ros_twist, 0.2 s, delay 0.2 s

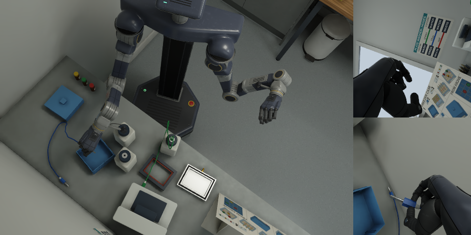R 611 -258 185, 20 -44 -87, 97 -1 23, 3, tips 18 34 106, 19 58 108, 6 45 63, -10 43 56, -22 42 51. L 309 498 332, 82 22 -52, -55 55 -63, 14, tips 17 -26 107, 18 -67 108, 6 -43 74, -10 -40 66, -21 -39 60. Base. Camera 888 106 1652, -35 0 -94, -26 96 10

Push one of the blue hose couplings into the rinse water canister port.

right_twist: {linear: {x: -0.126, y: 0.115, z: 0.101}, angular: {x: -0.70, y: 0.05, z: 0.28}}
right_gripper: {position: 0.000}
right_thumb: {thumb_x: 0.000, thumb_y: 0.000, thumb_z: 0.000}
right_index: {index_x: 0.000, index_y: 0.000, index_z: 0.000}
right_middle: {middle_x: 0.000, middle_y: 0.000, middle_z: 0.000}
right_ring: {ring_x: 0.000, ring_y: 0.000, ring_z: 0.000}
right_little: {little_x: 0.000, little_y: 0.000, little_z: 0.000}
left_twist: {linear: {x: 0.000, y: 0.000, z: 0.000}, angular: {x: 0.00, y: 0.00, z: 0.00}}
left_gripper: {position: 0.014}
left_thumb: {thumb_x: 0.000, thumb_y: 0.000, thumb_z: 0.000}
left_index: {index_x: 0.000, index_y: 0.000, index_z: 0.000}
left_middle: {middle_x: 0.000, middle_y: 0.000, middle_z: 0.000}
left_ring: {ring_x: 0.000, ring_y: 0.000, ring_z: 0.000}
left_little: {little_x: 0.000, little_y: 0.000, little_z: 0.000}
cmd_vel: {linear: {x: 0.000, y: 0.000}, angular: {z: 0.00}}
